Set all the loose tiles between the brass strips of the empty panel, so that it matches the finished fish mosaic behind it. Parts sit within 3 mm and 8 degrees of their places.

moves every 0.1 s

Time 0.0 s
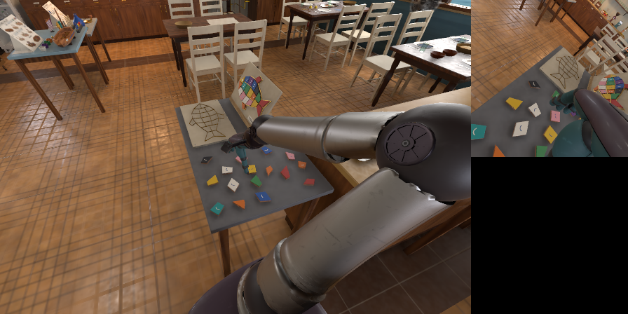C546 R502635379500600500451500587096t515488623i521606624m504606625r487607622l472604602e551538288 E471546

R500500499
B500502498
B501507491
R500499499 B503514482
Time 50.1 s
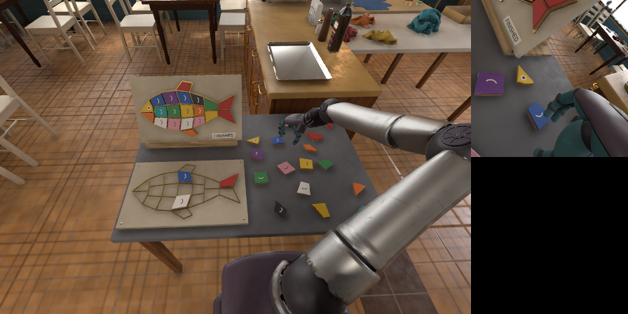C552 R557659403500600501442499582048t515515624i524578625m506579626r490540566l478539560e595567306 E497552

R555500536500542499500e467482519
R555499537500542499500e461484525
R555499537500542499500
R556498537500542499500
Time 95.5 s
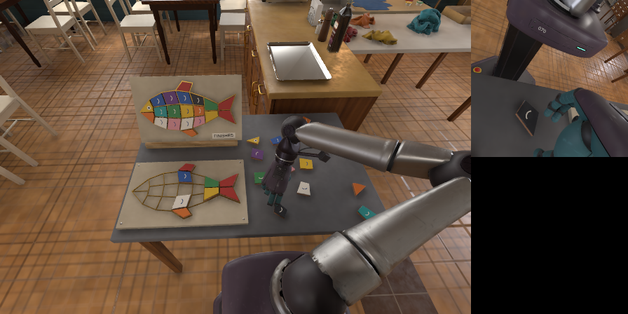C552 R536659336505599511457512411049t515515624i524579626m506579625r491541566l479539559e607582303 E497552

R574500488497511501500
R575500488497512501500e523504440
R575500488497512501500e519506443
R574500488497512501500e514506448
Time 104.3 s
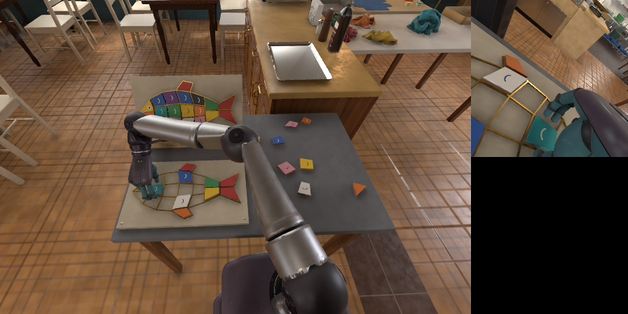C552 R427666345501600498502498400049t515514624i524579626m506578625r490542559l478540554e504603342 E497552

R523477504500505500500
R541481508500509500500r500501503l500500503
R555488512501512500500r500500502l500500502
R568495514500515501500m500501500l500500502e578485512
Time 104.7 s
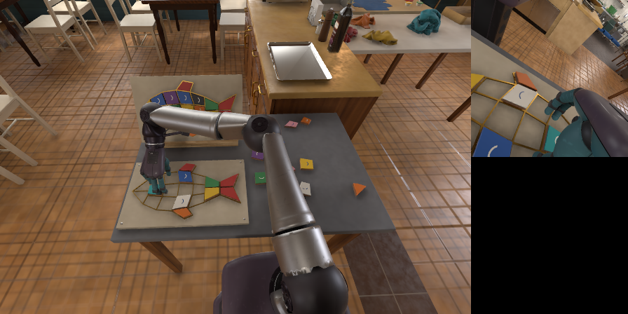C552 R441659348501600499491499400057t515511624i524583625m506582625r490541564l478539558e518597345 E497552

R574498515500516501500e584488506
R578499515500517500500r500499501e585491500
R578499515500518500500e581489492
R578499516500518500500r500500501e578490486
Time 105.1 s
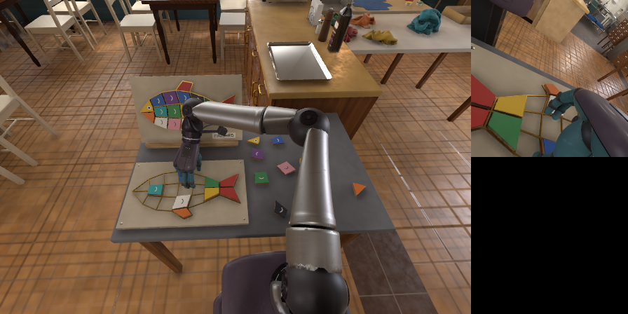C552 R467659354500600499471500404058t515510624i524583625m506583625r490540566l478539560e546593346 E497552

R578499516500518500500
R578499516500517500500
R578499516500517500500
R578499516500517500500
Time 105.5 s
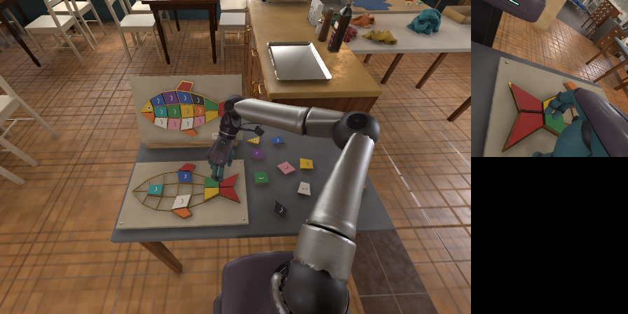C552 R490659359500600500454500411058t515510624i524583625m506583625r490540566l478539560e571589338 E497552

R578500516500518500500e556496466
R578499516500518500500e552499465
R578500516500517500500
R578499516500517500500
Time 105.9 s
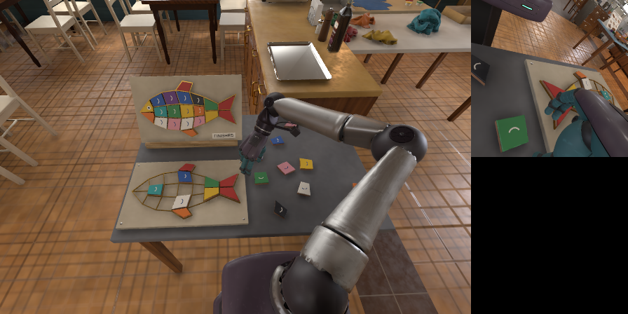C552 R520659366499600500435499424058t515510624i524583625m506583625r490540566l478539560e590588326 E497552

R577501515500517499500
R572506514500516499500
R565513513500515499500e524510477
R550518510500512500500
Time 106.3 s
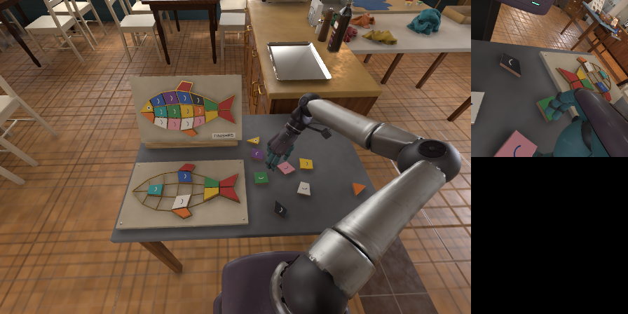C552 R541661370499600500423499437058t515510624i524583625m506583625r490540566l478539560e600588316 E497552

R535518507500508500500
R518512504
R508506501
hold
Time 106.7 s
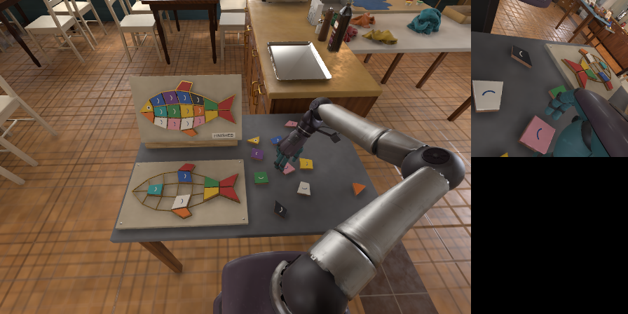C552 R551666372499600500418499442058t515510624i524583625m506583625r490540566l478539560e603591313 E497552

hold
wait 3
R498500499
hold
R498500499
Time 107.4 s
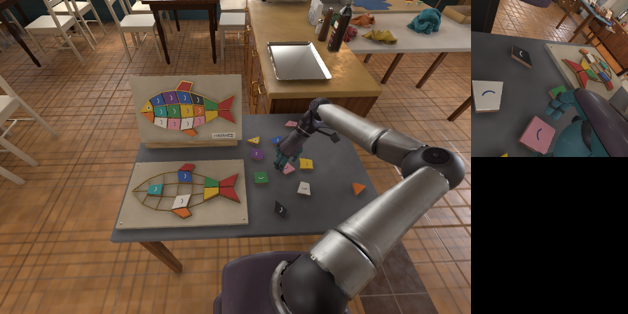C552 R550666372499600500419499442058t515510624i524583625m506583625r490540566l478539560e603591313 E497552

hold
R499499499
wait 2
R500507499501501499500
R500514499501502499500t500505500i500494500m500495500
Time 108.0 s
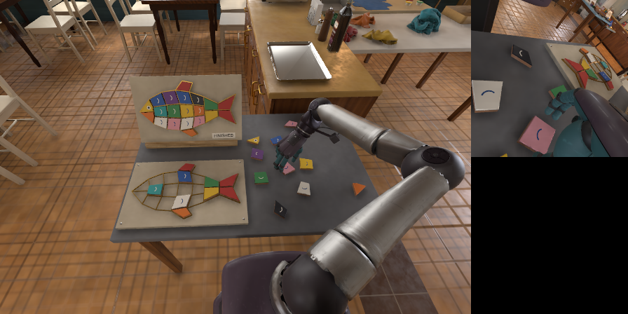C552 R550667372500600500418500442057t515511624i524583625m506583625r490540566l478539560e603591313 E497552

R500515499
R500510499t500505500m500495500
Rt500504500i500495500m500495500
R500502499t500504500i500500501m500495500
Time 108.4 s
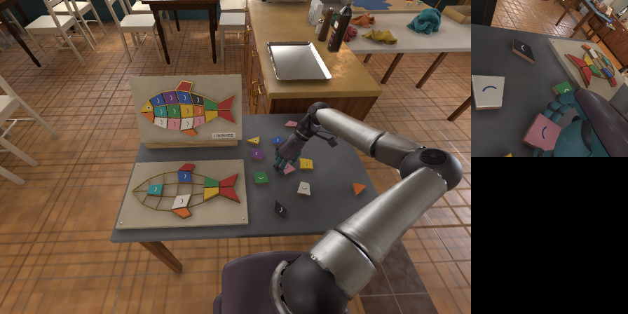C552 R550670372500600500418500443047t515516624i524577625m506577625r490540566l478539560e604593314 E497552

Rt500501500m500499500
Rt501506499i499498499m500499499r500500499l500500499
Rt501511499i499495499m500496499r500500497l501500497
R500499499t501512498i499494499m500494498
R500493499m500494499r500500497l501501497
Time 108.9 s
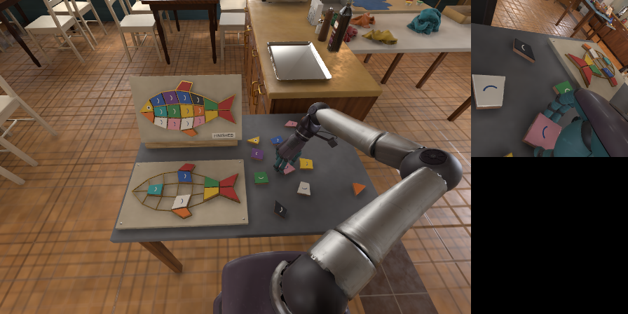C552 R550671372500600500418500443044t515517624i524577625m506577625r490540564l479539557e604593314 E497552

R498486499t501513498i500493499m500492499r500500497
R489479496500497500500r500500497l500500498
R477476491500495500500r500500497l500500498
R459474485500490500500
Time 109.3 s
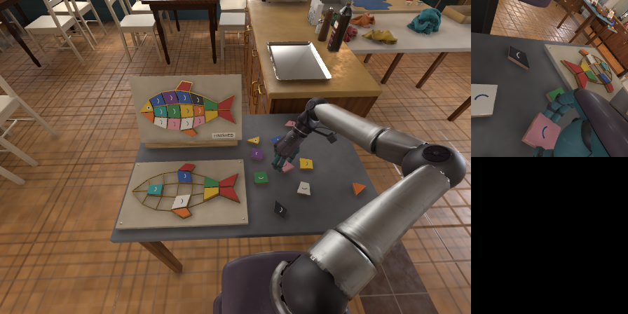C552 R546664371500600500420500440044t515517624i524576625m507576625r490540560l479540554e603590313 E497552

R445475480500487500500r500501497l500501498e484486513
R432483475500484500500e478490521
R426491473500483500500e473495527
R423498471500483500500r499501499l500501498e467499532
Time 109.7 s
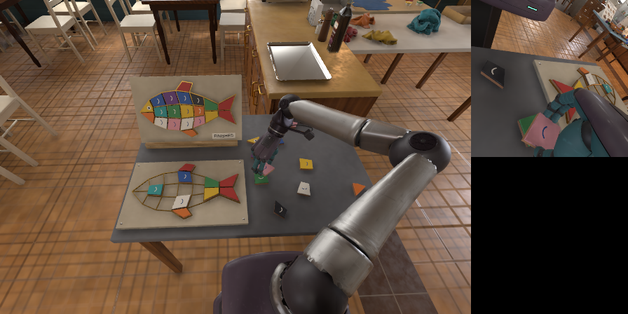C552 R524659363501600501432501427044t515517624i524576625m507576625r490541557l479541552e596586319 E497552

R422499471500482500500
R422499471500482500500
R422499471500482500500r500501499
R422499471500482500500
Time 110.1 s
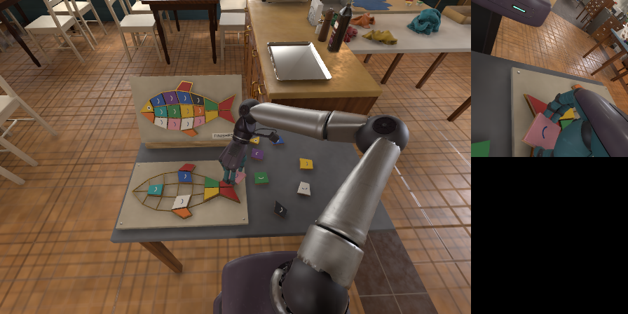C552 R497659353501600501449501414044t515517624i524576625m507576625r490542556l478542551e581585331 E497552

R422500471500482501500e439508534
R422500472500482501500e434510531
R422499472500482501500e430512527
R423499471500482500500e424511522
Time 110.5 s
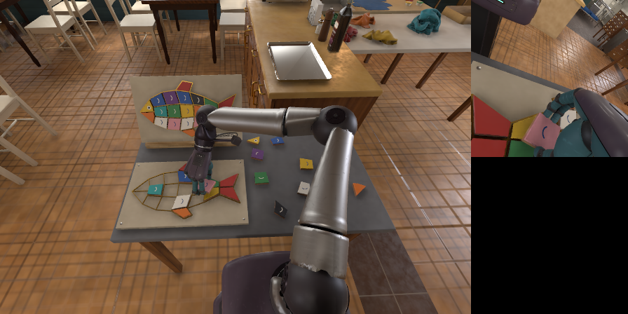C552 R470659344501600501469501405044t515517624i524576625m507576625r490542556l478542551e559588342 E497552

R424499471500482500500
R428500473500484500500
R435502476500485501500
R450507481500489501500
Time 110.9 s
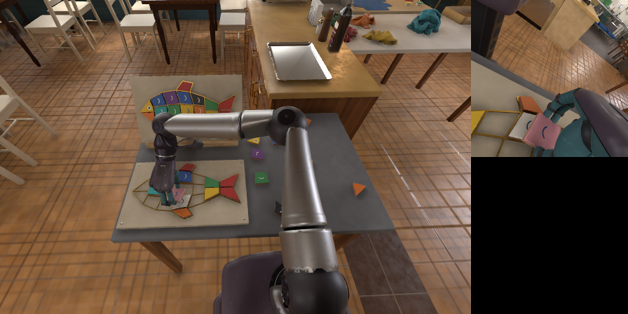C552 R448660336501600500486500401044t515517624i524576625m507576625r490542556l478542551e533591346 E497552

R466511486500492501500
R483510492
R493505496
R499501499501499501500
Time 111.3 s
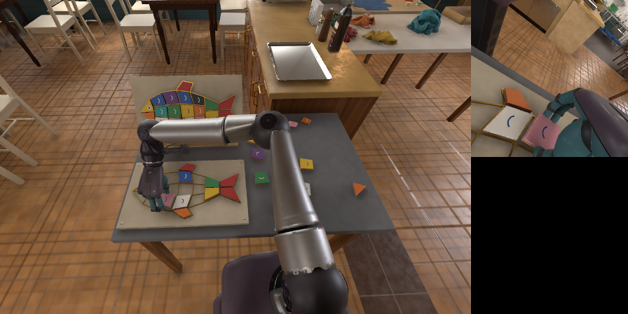C552 R439663332501600500493500400044t515517624i524576625m507576625r490542556l478542551e522594346 E497552

hold
hold
R502503498500500502500
R502507498500500504500
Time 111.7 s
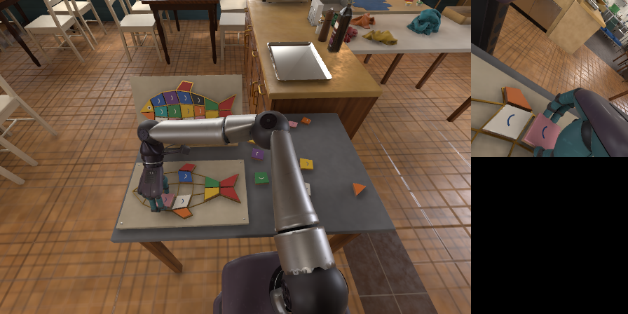C552 R439663332500600501494501400044t515517624i524576625m507576625r490542556l478542551e523594346 E497552

R502510498
R501510499t500510499i499495500m500494499
R501508499t500503500i500498500m500498500
Rt500499500i500501500m500501500
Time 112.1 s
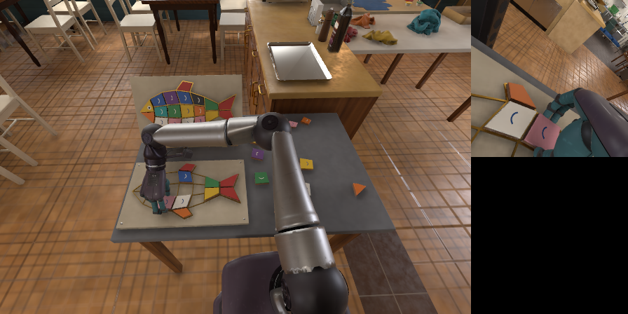C552 R439667332497600501494500400045t515516624i524576625m507576626r490542556l478542551e524596346 E497552

Rt500497500i500504500m500503500
R501498500t500496500i500505500m500505500e500504501
R501493500
R503486500t500502500i500499500m500499500r500498510l501497509
